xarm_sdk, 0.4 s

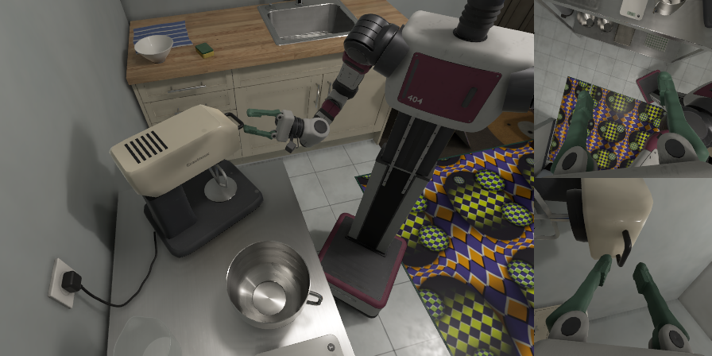R 284 -436 275, 58 -76 29, -32 11 94, 36. L 249 296 588, 42 -14 -90, -23 -97 5, 100. Camera 846 -19 878, -53 -34 -78, -52 85 -2
right.set_servo_cartesian([283.8, -435.5, 274.6, 72.9, -10.5, 40.3])
right.set_gripper_position(306)
left.set_servo_cartesian([249.5, 295.7, 588.0, 177.0, -26.3, -12.1])
left.set_gripper_position(850)

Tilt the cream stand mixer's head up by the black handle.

right.set_servo_cartesian([304.7, -465.9, 286.3, 73.0, -10.5, 40.2])
right.set_gripper_position(0)
left.set_servo_cartesian([250.2, 294.2, 588.2, 177.1, -26.2, -12.2])
